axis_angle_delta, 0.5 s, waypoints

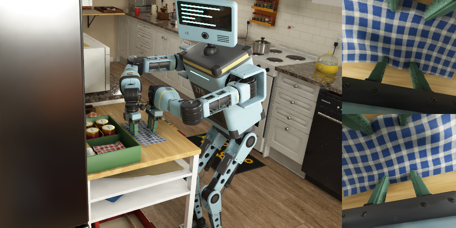R 516 -44 16, -9 0 -100, 5 100 0, 49. L 412 -39 16, 9 -1 -100, -6 -100 1, 49. Base. Camera 1272 1506 848, -49 -78 -39, -86 51 6

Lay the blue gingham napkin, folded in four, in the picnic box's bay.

right position: 0.0 0.0 -0.6; rotation: 0.12 0.04 -0.99 0.8
left position: 0.0 0.0 -0.4; gripper: 5.0
base: 0.0 0.0 0.0
